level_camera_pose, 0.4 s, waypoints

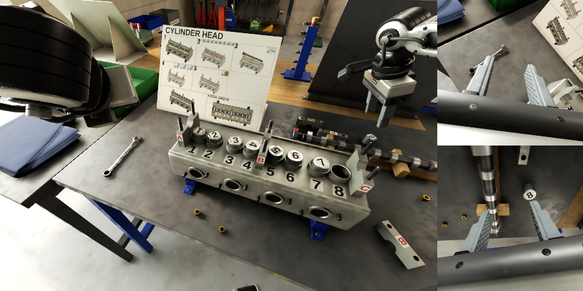R 426 295 398, 33 94 -5, 11 1 99, 55. L -206 194 293, -31 65 70, 91 0 41, 45. Base. Head -9 46. Camera 432, 0 72 69, 100 0 0
R607574349533594495511501599055 L449548323469565570591500541045 B500500500 E500500

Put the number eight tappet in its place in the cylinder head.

R623589357534594497510500600055 L449548323469564570591500541045
